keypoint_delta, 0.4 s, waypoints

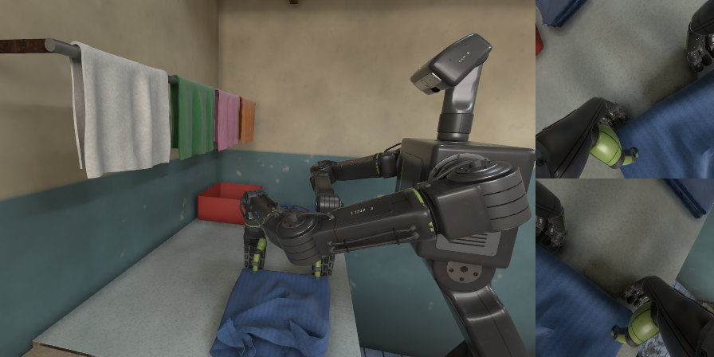R 168 452 736, -8 85 -52, 14 53 84, 50, tips 15 14 124, 21 79 126, 4 79 125, -13 80 122, -27 81 109. L -16 458 765, -7 85 -52, -13 -52 -84, 50, tips 15 -14 124, 21 -79 125, 4 -80 125, -12 -80 121, -28 -82 109. Base. Camera 487, 1 21 98, 100 -4 0

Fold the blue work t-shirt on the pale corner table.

R498504495503504505501498498t500500500i500500500r500500500l500500500 L500501498499500503498496495t500500500i500499500m500500500r500500500l500500500 B500500500
